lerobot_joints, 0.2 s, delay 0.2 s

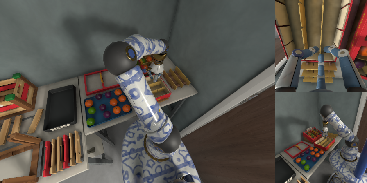R joints -38 41 -74 112 46 64 -35, 455 -119 96, 1 2 -100, 93 -36 0, 17, tips 0 -17 147, 14 8 147, -14 8 146. Torso joints 480. Base. Head -16 56. Camera 8 131 672, 54 -15 -83, -27 -96 0
{"j1.pos": -37.6, "j2.pos": 40.8, "j3.pos": -74.2, "j4.pos": 111.7, "j5.pos": 45.7, "j6.pos": 63.9, "j7.pos": -35.2, "grip.pos": 12, "thumb_x.pos": 0.0, "thumb_y.pos": -16.7, "thumb_z.pos": 146.7, "index_x.pos": 14.4, "index_y.pos": 8.3, "index_z.pos": 146.8, "middle_x.pos": -13.6, "middle_y.pos": 8.3, "middle_z.pos": 146.4, "t1.pos": 480.0, "forward.pos": 0.0, "left.pos": 0.0, "turn_left.pos": 0.0, "pan.pos": -15.9, "tilt.pos": 56.0}

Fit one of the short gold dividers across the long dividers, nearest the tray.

{"j1.pos": -30.7, "j2.pos": 44.5, "j3.pos": -75.1, "j4.pos": 108.7, "j5.pos": 49.9, "j6.pos": 67.0, "j7.pos": -24.9, "grip.pos": 12, "thumb_x.pos": 0.0, "thumb_y.pos": -16.8, "thumb_z.pos": 146.7, "index_x.pos": 14.0, "index_y.pos": 8.4, "index_z.pos": 146.5, "middle_x.pos": -13.6, "middle_y.pos": 8.1, "middle_z.pos": 146.4, "t1.pos": 480.3, "forward.pos": 0.1, "left.pos": -0.1, "turn_left.pos": 0.0, "pan.pos": -15.9, "tilt.pos": 56.0}
